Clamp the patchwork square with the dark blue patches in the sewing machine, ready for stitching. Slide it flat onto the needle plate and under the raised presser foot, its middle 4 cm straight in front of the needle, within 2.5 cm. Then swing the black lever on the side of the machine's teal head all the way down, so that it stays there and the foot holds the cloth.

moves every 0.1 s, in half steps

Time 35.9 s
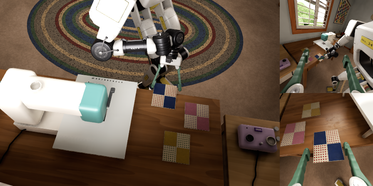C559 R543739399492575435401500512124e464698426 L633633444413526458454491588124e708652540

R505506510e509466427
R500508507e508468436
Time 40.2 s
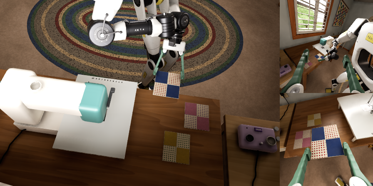C559 R542717402490574434401500515118e467661416 L633606443413526458454490589124e704615546

hold
hold
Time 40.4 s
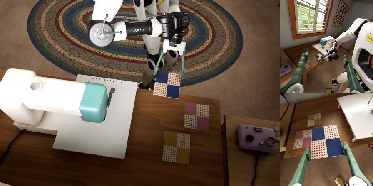C559 R543717402490574434401500515118e467661416 L633606443413526458454491589124e704615546

R477496495503500499500
R453496491507500500500
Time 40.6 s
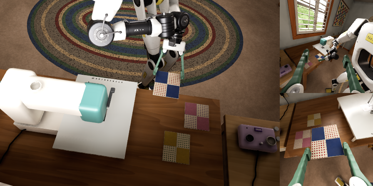C559 R541717402490575435401500515118e465660416 L633606443413526458454491588124e704615546

R428498489511500502500
R412498488509500504500
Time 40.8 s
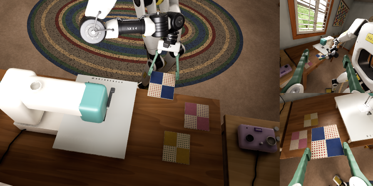C559 R534717401489578438401499515118e457657416 L633606443413526458454491588124e704615546

R404496486511500502500
R403496484512502500500
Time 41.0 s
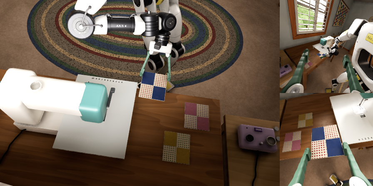C559 R523716399488580441401497515118e446650417 L633606443413526458454491588124e704615546

R403498484512502500500
R404498486510500499500
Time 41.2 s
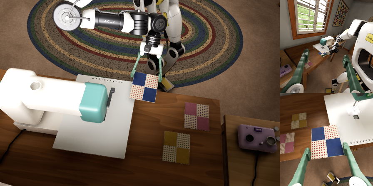C559 R513716397488583445401496516118e435642419 L633606443413526458454491588124e704615546

R410496484
R416496486504500498500
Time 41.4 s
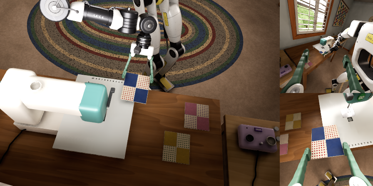C559 R503716396489584447401496515118e427632420 L633605443413526458454491588124e704615546

R438494488501500498500
R464498496
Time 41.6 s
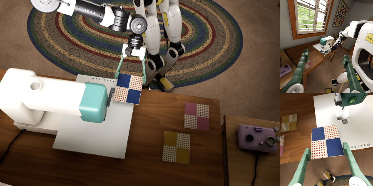C559 R496716395490585449401497515118e422623420 L633606443413526458454491588124e704615546

R483496489
R486504500
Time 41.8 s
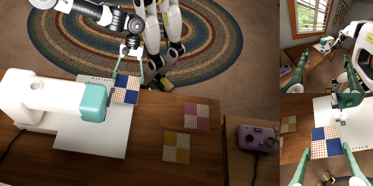C559 R494716394489585448401497515118e422620419 L633606443413526458454491588124e704615546

R484498495
R485498497e500474486
